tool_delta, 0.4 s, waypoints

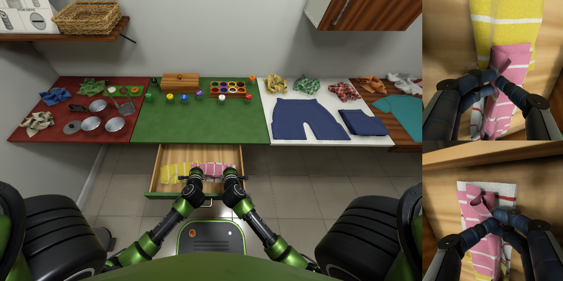R 88 824 299, 0 93 36, 0 36 -93, 0, tips 0 -2 141, 12 10 145, -12 2 144. L -69 824 299, 0 93 36, 0 -36 93, 0, tips 0 11 147, 12 -3 142, -12 -4 142. Base. Head 0 57. Camera 1565, 0 84 54, 100 0 0

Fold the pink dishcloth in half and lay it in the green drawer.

R501504499498500500500t500515492i500483492m500488494 L500498499502500500500t500494498i500504498m500503498 B500500500
